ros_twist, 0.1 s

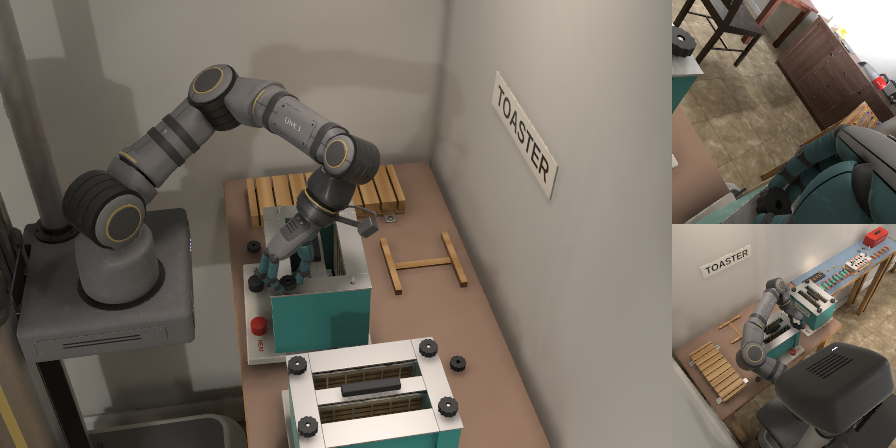R 334 -184 170, -1 1 -100, -96 -27 1, 18, tips 13 24 104, 17 54 105, 3 55 105. Base. Camera 256 -1022 1009, 13 75 -65, 98 -17 0

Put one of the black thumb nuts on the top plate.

twist: {linear: {x: 0.005, y: 0.002, z: 0.003}, angular: {x: -0.08, y: 0.00, z: 0.19}}
gripper: {position: 0.003}
thumb: {thumb_x: -0.014, thumb_y: -0.038, thumb_z: 0.019}
index: {index_x: -0.004, index_y: 0.022, index_z: 0.008}
middle: {middle_x: 0.000, middle_y: 0.000, middle_z: 0.000}
cmd_vel: {linear: {x: 0.000, y: 0.000}, angular: {z: 0.00}}
